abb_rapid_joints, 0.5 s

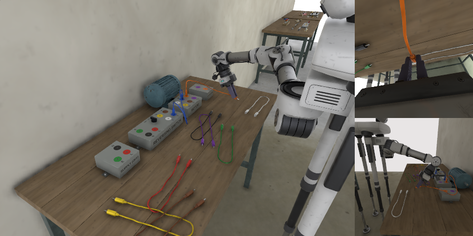R joints 75 108 -117 68 -68 105 -12, 572 -442 75, -52 4 -85, -7 -100 -1, 12. Torso joints 593. Base. Camera 232 741 646, 44 -73 -52, -86 -52 0
MoveAbsJ [75.2,108.1,-116.7,68.0,-68.0,104.7,-11.9], vmax, fine, tool0;
g_MoveTo 12.2;
Set_torso [593.1];
Set_base [0.0,0.0,0.0];

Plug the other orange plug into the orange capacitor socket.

MoveAbsJ [82.9,111.6,-105.9,72.6,-65.7,90.9,-12.6], vmax, fine, tool0;
g_MoveTo 0.2;
